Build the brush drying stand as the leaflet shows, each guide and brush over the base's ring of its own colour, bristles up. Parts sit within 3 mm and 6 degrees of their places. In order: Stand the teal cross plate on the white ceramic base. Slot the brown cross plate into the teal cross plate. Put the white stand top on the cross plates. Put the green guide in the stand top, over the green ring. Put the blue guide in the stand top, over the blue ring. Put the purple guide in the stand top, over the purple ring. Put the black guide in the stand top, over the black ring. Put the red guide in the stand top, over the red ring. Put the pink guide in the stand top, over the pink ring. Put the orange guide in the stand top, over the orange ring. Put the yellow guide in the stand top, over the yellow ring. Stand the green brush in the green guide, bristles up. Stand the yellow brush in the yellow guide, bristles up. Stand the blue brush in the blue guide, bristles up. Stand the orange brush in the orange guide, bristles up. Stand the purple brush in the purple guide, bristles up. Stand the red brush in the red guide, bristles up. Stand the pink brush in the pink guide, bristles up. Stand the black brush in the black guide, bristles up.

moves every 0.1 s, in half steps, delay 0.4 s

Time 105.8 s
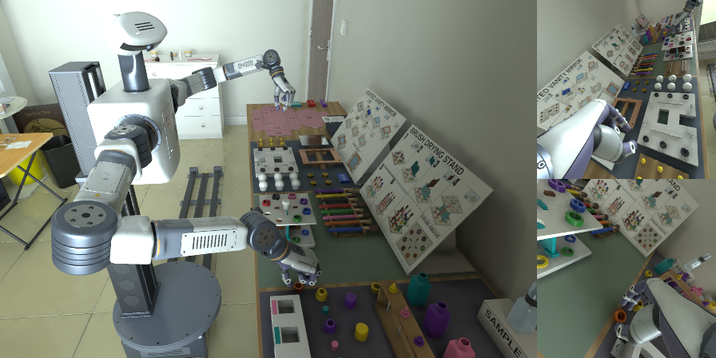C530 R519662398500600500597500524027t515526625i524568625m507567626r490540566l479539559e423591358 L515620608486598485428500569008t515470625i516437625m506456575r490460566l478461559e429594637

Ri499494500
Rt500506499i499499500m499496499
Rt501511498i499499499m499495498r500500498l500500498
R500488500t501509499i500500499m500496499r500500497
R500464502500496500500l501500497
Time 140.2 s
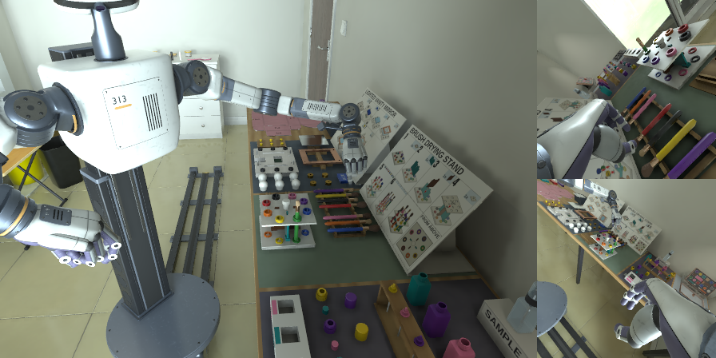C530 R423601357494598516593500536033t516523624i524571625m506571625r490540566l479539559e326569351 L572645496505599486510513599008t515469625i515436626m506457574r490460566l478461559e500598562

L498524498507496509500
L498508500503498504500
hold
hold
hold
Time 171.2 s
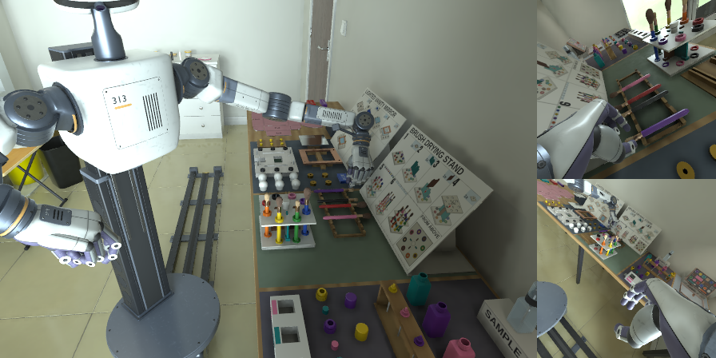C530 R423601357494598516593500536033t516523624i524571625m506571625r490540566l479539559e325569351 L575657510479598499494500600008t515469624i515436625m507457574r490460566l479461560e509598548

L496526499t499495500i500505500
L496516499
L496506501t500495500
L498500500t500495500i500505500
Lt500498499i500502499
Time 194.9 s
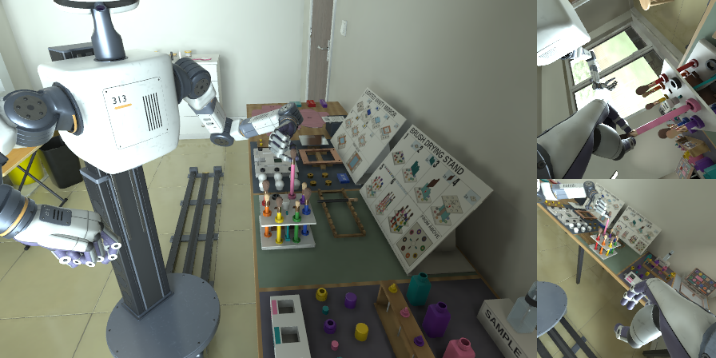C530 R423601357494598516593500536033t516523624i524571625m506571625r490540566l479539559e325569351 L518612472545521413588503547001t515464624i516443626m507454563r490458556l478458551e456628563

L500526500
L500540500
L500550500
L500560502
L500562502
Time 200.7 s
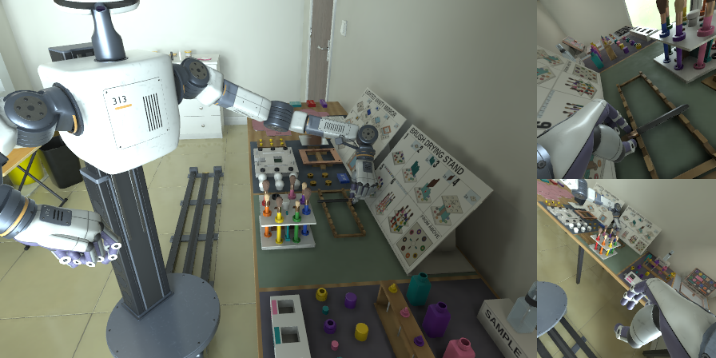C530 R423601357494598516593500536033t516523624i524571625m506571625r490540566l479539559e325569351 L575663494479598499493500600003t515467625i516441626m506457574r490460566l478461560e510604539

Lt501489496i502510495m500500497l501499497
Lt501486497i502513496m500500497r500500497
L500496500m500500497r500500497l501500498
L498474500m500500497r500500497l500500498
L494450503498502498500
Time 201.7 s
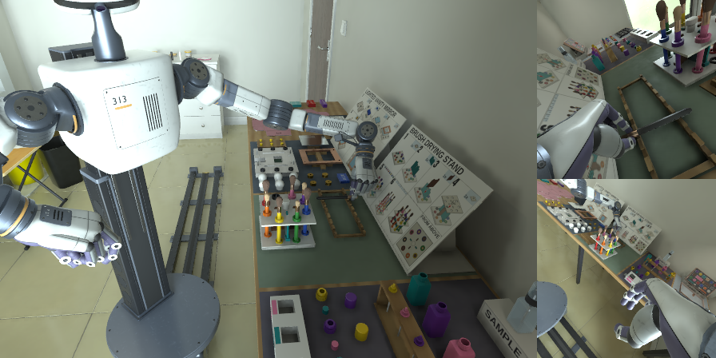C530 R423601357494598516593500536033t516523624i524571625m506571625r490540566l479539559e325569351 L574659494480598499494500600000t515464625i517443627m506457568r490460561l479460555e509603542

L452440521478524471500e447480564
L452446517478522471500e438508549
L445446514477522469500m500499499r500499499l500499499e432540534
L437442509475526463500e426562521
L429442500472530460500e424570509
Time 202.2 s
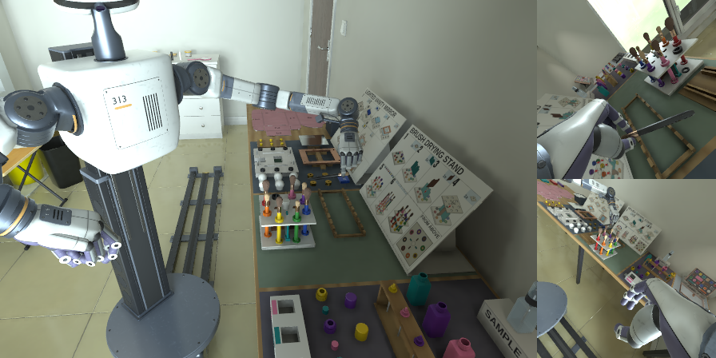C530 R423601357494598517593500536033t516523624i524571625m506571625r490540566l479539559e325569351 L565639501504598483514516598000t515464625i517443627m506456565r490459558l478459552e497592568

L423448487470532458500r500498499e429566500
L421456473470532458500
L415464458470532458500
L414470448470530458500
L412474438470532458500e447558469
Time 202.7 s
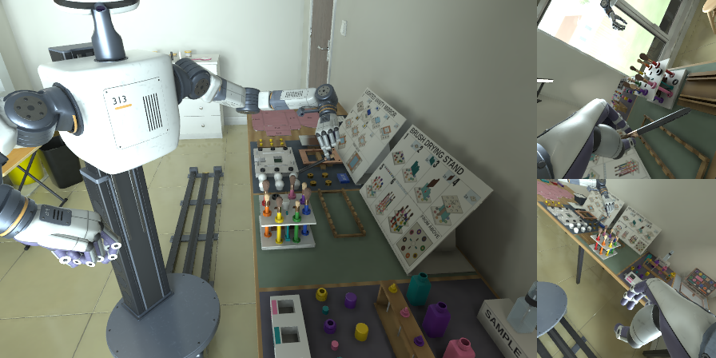C530 R423601357494598517593500536033t516523624i524571625m506571625r490540566l479539559e325569351 L550624503528587458543528586000t515464625i516443627m506455563r490458556l478458551e479603576

L414476434470532458500e455552468
L413478432470532458500
L418482435472530460500
L427486442474528461500
L441498452477524469500
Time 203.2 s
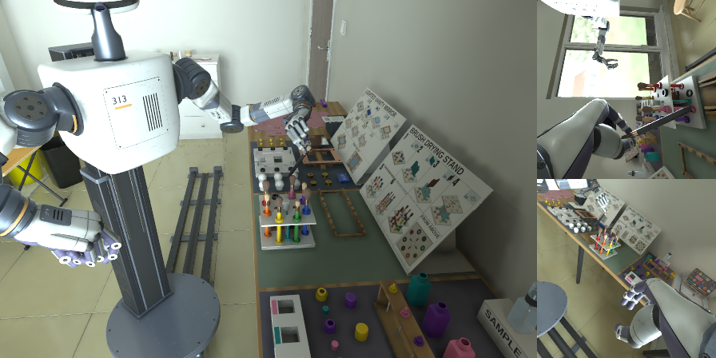C530 R423601357494598516593500536033t516523624i524571625m506571625r490540566l479539559e325569351 L528613490541557429575524562000t515464625i516443627m506455563r490457555l478458551e463619571

L463514471488514484500
L482520484495506493500
L495514495
L500504500500502500500
hold
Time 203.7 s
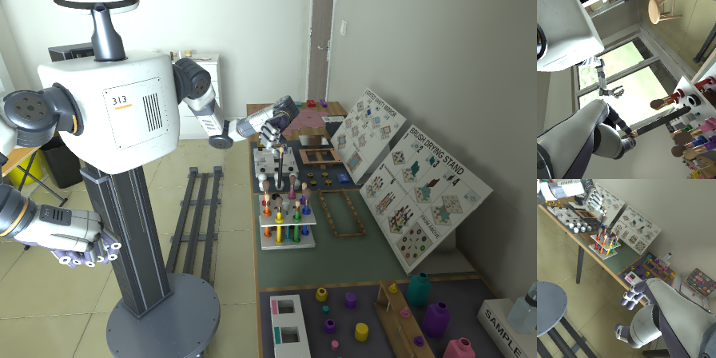C530 R423601357494598516593500536033t516523624i524571625m506571625r490540566l479539559e325569351 L508608474535524409593505537000t515464625i516443627m506455563r490457555l478458551e454631560

L500500500
hold
L500506500500500502500
L498510500
L498512500500500502500
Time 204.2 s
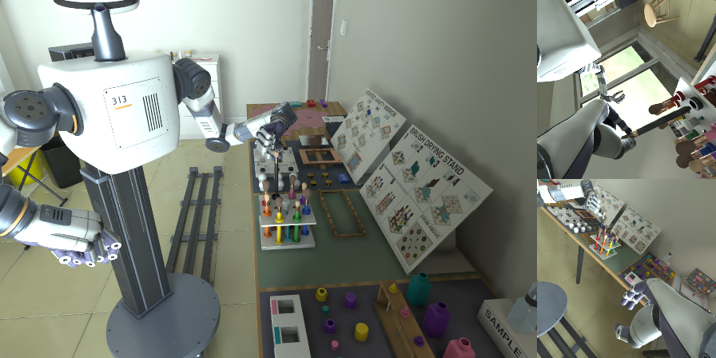C530 R423601357494598516593500536033t516523624i524571625m506571625r490540566l479539559e325569351 L506610472532521408594503534000t515465625i516443627m506455563r490457555l478458551e451633559

L500510500
L500506500
hold
hold
L500512500e495496505
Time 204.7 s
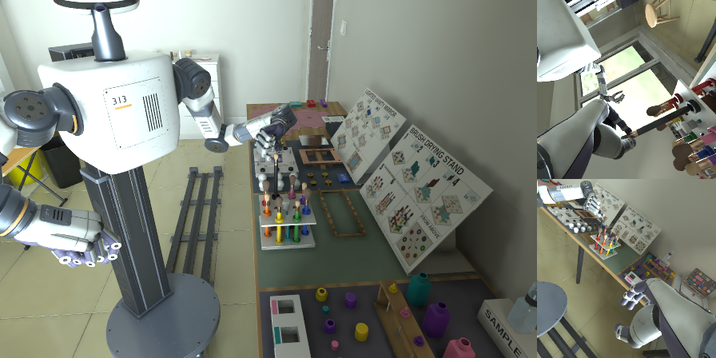C530 R423601357494598516593500536033t516523624i524571625m506571625r490540566l479539559e325569351 L506612472532521408594504534000t515465625i516443627m506455563r490457555l478458551e451633559

L500526498
L500542500
L500550500
L500558500
L500560500
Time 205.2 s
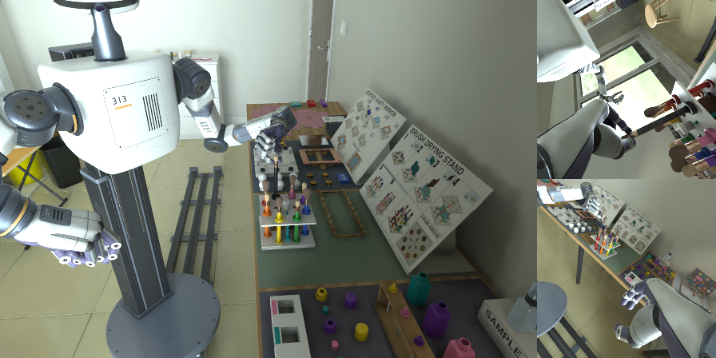C530 R423601357494598516593500536033t516523624i524571625m506571625r490540566l479539559e325569351 L505615472532521408594504534000t515465625i516443627m506455563r490457555l478458551e450633559

L500552502
L500540500
L500528500t503487496
L498522500
L498512500502500500500
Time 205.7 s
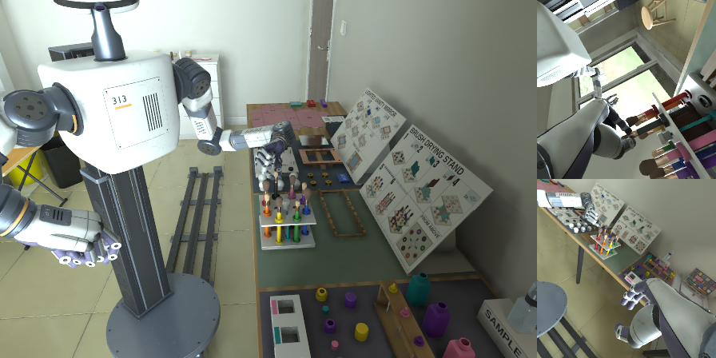C530 R423601357494598516593500536033t516523624i524571625m506571625r490540566l479539559e325569351 L505628472532521408594504534000t515465625i516443627m506455563r490457555l478458551e444635557

L500504500
hold
hold
L500502500t501493498i501507498
Lt499500500i500501500
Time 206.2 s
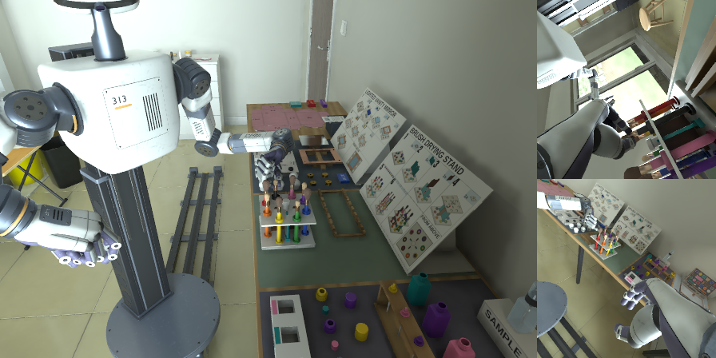C530 R423601357494598516593500536033t516523624i524571625m506571625r490540566l479539559e325569351 L505634472532521408594504534001t515465625i516443627m506455563r490457555l478458551e442636555

L500502500t500502500i500498500
Lt501504500i500496500
L501500504t501507499i499491499m500500502r500501502l500501501
L497498508i499493498m500501506r500502506l501503503
L492494525t500502500i500496499m500501504r500501504l500502504
L484488543t500502500i500497500m500501507r500503504l501502506
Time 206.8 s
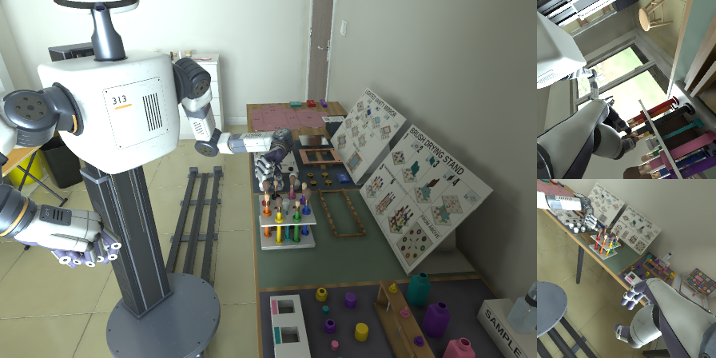C530 R423601357494598516593500536033t516523624i524571625m506571625r490540566l479539559e325569351 L505635472532522408594504534003t515466625i516442627m506455563r490457555l478458551e442635555

L480476557t500511500i500488500r500501505
L475464566m500500505l501500504
L475454568
L477450564m500500502r500500502l500500502e473470534
L482458547e482476527
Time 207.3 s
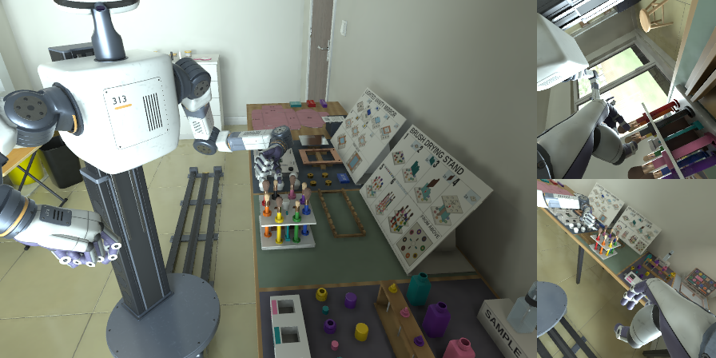C530 R423601357494598516593500536033t516523624i524571625m506571625r490540566l479539559e325569351 L504634477532522408594504534012t515472625i516434626m506456568r490459560l478461555e439634558

L490472532e488484518
L496486515
hold
L500500500
hold
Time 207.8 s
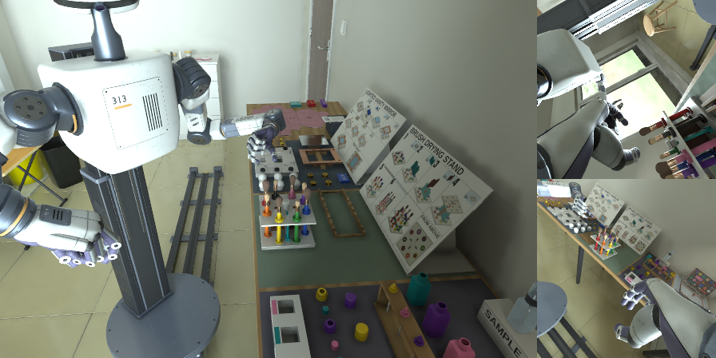C530 R423601357494598516593500536033t516523624i524571625m506571625r490540566l479539559e325569351 L498622493532522408594504534028t515483624i515423625m506456574r490460565l479461559e432627566

hold
hold
hold
hold
hold
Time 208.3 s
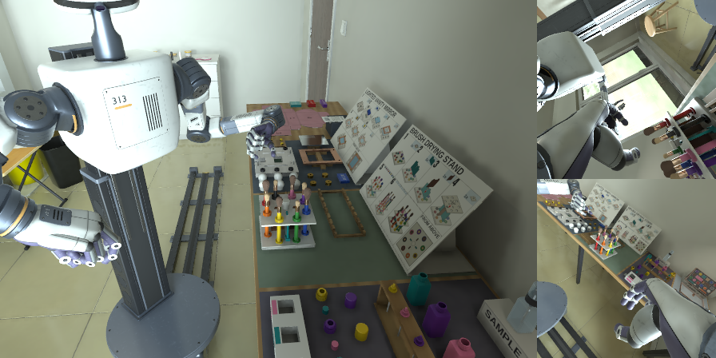C530 R423601357494598516593500536033t516523624i524571625m506571625r490540566l479539559e325569351 L497621495532522408594504534028t515483624i515423625m506456574r490460566l478461560e431626567

hold
hold
hold
hold
hold
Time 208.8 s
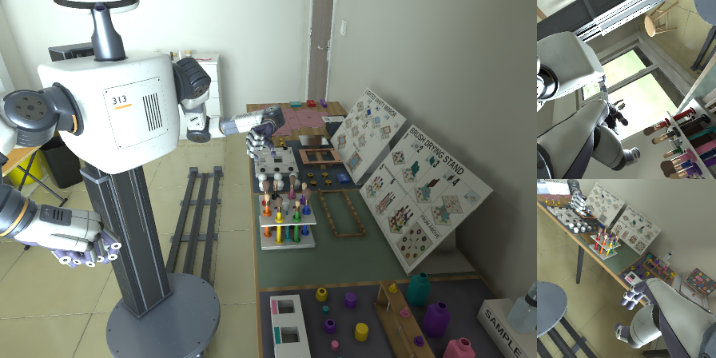C530 R423601357494598516593500536033t516523624i524571625m506571625r490540566l479539559e325569351 L497621495532522408594504534028t515483624i515423625m506456574r490460566l478461560e431626567

done
